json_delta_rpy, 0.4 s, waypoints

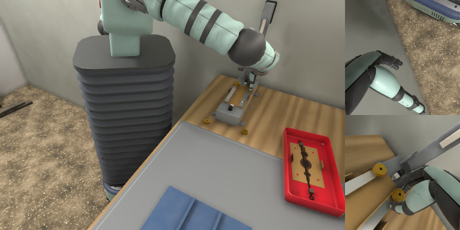R 497 -137 838, 0 -2 -100, 46 89 -2, 28, tips 13 19 104, 20 60 106, 5 59 105. L -102 383 500, -68 30 -67, -70 0 71, 81, tips 13 10 103, 18 -89 104, 3 -89 105. Base. Camera -2 -906 1366, 15 75 -64, 98 -17 3

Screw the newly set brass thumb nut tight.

{"right": {"position": {"x": 0.1, "y": 1.5, "z": 0.9}, "rotation": {"roll": 0.8, "pitch": 0.0, "yaw": 49.8}, "thumb": {"thumb_x": 0.3, "thumb_y": 0.6, "thumb_z": 0.0}, "index": {"index_x": 0.0, "index_y": -0.2, "index_z": 0.0}, "middle": {"middle_x": 0.0, "middle_y": -1.0, "middle_z": 0.0}}, "left": {"position": {"x": -0.4, "y": -0.1, "z": 0.0}}, "base": {"forward": 0.2, "left": 0.0, "turn_left": 0.0}}
